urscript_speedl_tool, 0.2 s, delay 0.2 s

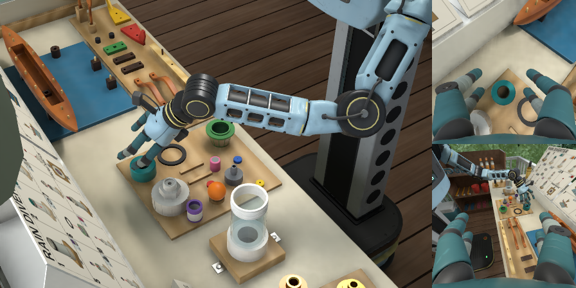R -129 747 1431, 32 41 -85, -94 2 -34, 112, tips 19 -66 131, 19 66 131, -19 66 131, -19 -66 131. L -174 988 1003, -64 75 15, 24 0 97, 71, tips 19 44 131, 19 -43 131, -19 -43 131, -19 43 131. Base. Camera 1080, 0 70 71, 100 0 0

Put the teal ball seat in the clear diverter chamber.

speedl(in_tool([0.000, 0.000, 0.000, 0.00, 0.00, 0.00]), a=5) # right
rq_move(0) # right
set_thumb([0.000, 0.000, 0.000]) # right
set_index([0.000, 0.000, 0.000]) # right
set_middle([0.000, 0.000, 0.000]) # right
set_ring([0.000, 0.000, 0.000]) # right
speedl(in_tool([-0.075, -0.005, 0.082, 0.00, 0.00, 0.00]), a=5) # left
rq_move(93) # left
set_thumb([0.000, 0.000, 0.000]) # left
set_index([0.000, 0.000, 0.000]) # left
set_middle([0.000, 0.000, 0.000]) # left
set_ring([0.000, 0.000, 0.000]) # left
set_base([0.000, 0.000, 0.00])
